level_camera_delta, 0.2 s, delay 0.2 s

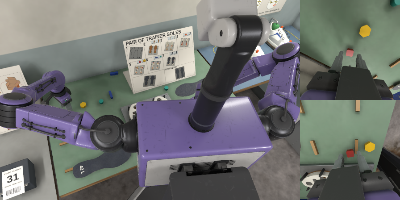R 283 930 613, 0 100 0, 54 0 -84, 42. L -385 925 645, 1 100 0, 77 -1 -64, 42. Base. Camera 968, 4 79 61, 100 -5 0

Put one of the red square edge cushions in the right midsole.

R499516501 L500500500 B500500500
